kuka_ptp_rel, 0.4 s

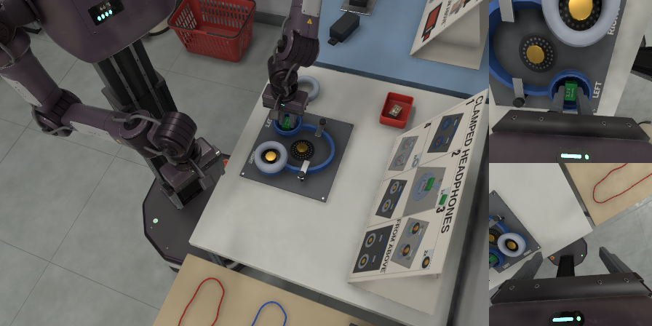R joints -8 0 -22 117 -10 -109 31, 368 -80 179, 0 0 -100, 0 -100 0, 110. L joints 45 59 -96 106 -49 -33 -117, 295 245 26, 0 0 -100, -89 -45 0, 21. Torso joints 945. Base. Camera 877 -220 1070, -46 24 -85, 64 75 -14

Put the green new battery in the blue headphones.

R: PTP_REL {A1 0.05, A2 -0.02, A3 0.00, A4 -0.05, A5 0.00, A6 -0.02, A7 0.00}
L: PTP_REL {A1 -0.17, A2 -0.25, A3 -0.05, A4 -0.42, A5 0.30, A6 0.04, A7 -0.23}
L: GRIP(15.1)
